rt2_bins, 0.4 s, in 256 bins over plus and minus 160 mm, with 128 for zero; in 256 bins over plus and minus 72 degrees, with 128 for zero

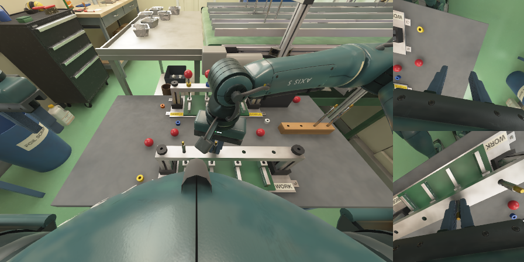R 301 -53 149, -1 0 -100, 27 96 0, 9. L 311 371 232, 0 0 -100, 0 100 0, 45. Base. Head 0 52. Camera 105 0 479, 62 0 -78, 0 -100 0

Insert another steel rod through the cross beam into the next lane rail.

0 128 128 128 128 128 128 190 128 128 128 128 128 128 151 128 128 128 128 128
